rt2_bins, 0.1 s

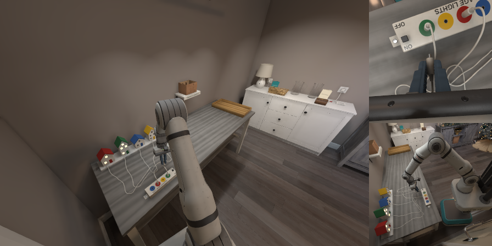R 557 -27 871, -26 10 -96, -4 99 11, 11. Base. Camera 2 108 1551, 74 -39 -55, -47 -88 0

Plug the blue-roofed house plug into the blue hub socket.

0 124 133 131 131 117 118 255 128 128 128
